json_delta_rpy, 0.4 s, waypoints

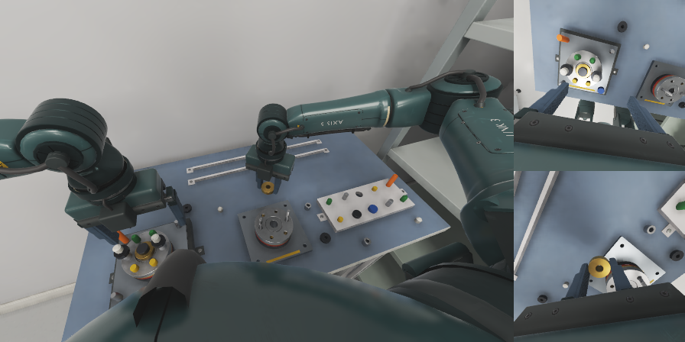R 423 -164 85, 0 0 -100, -65 -76 0, 37. L 329 109 190, 0 -1 -100, -1 -100 1, 107. Base. Camera 104 -25 532, 64 -21 -74, -32 -95 0

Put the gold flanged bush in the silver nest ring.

{"right": {"position": {"x": -77.7, "y": 15.3, "z": 39.4}, "rotation": {"roll": -0.1, "pitch": 0.4, "yaw": 0.0}, "grip": 0.24}, "left": {"position": {"x": -0.1, "y": 0.1, "z": 0.0}}, "base": {"forward": -0.1, "left": -0.1, "turn_left": 0.0}}
